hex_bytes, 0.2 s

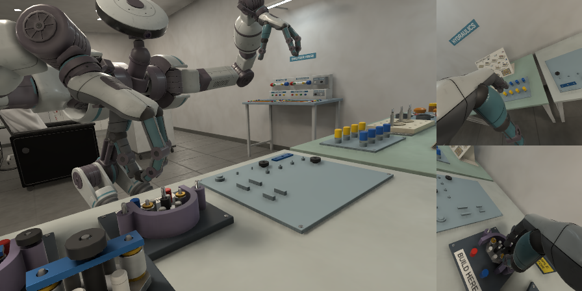R -143 129 427, 1 100 0, 92 -1 -40, 19, tips 22 39 153, 34 78 154, 9 78 154. L 247 -106 1103, 0 100 0, -83 0 55, 119, tips 22 14 152, 30 -130 154, 6 -130 154. Camera 241, -2 23 97, 100 7 0

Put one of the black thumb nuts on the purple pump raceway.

68779E8267F68147A1F7A8008008008008008008008008007FF801800800800800000800800800800800800800800800
